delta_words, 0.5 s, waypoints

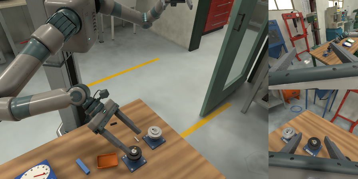R -2 601 433, 74 58 -33, -41 0 -91, 83. L 230 304 1056, -2 7 -100, -100 2 3, 128. Camera 716, 1 64 77, 100 -1 0

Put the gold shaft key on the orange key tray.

R right 9 down 26 near 4 tipaway 0 close 61 L right 0 tipaway 0
